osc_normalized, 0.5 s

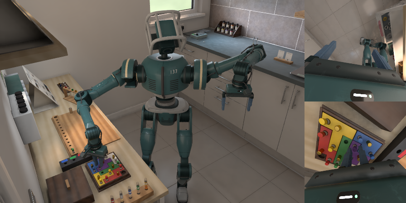R 498 -319 64, 0 0 -100, -18 -98 0, 21. L 345 380 355, 0 0 -100, 0 -100 0, 110. Base. Camera 1408 141 1013, -85 -14 -51, -14 99 -4

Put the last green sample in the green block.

[-0.208, -0.371, 0.105, 0.000, 0.000, 0.000, 0.54, 0.000, 0.000, 0.000, 0.000, 0.000, 0.000, -1.00, 0.000, 0.000, 0.000]
